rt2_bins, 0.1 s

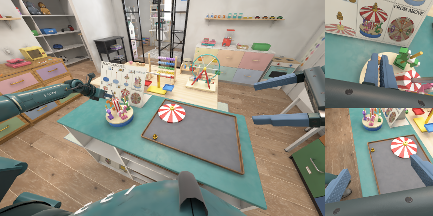R 364 -179 399, 35 73 -58, 94 -29 20, 110. L 615 461 159, 69 -20 -70, -24 -97 5, 5. Base. Camera 112 16 559, 74 14 -66, 19 -98 0

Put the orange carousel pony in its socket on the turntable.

0 128 128 128 128 128 128 0 128 126 128 131 128 127 254 128 128 128
